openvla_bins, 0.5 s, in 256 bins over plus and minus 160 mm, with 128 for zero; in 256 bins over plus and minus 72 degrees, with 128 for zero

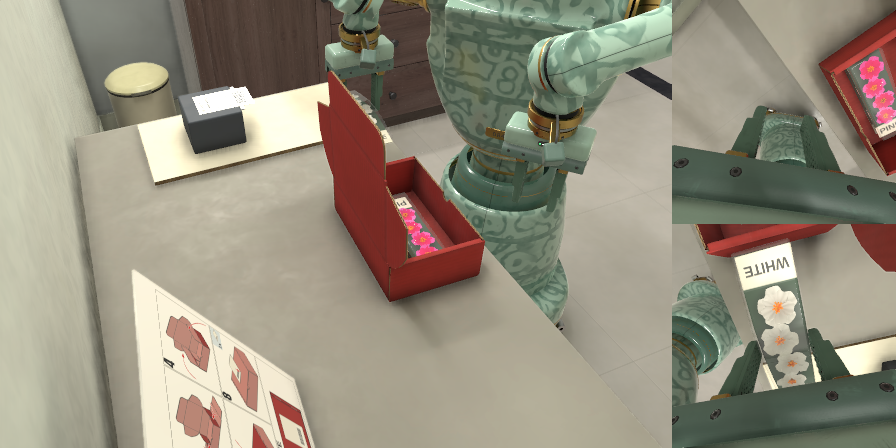R 42 -215 1112, 2 76 65, -93 25 -26, 54. L 292 -39 891, 3 75 66, -88 -29 38, 40. Base. Camera 703, -3 -75 -66

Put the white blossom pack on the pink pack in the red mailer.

168 196 58 128 130 129 123 128 128 128 128 128 128 93 128 128 128
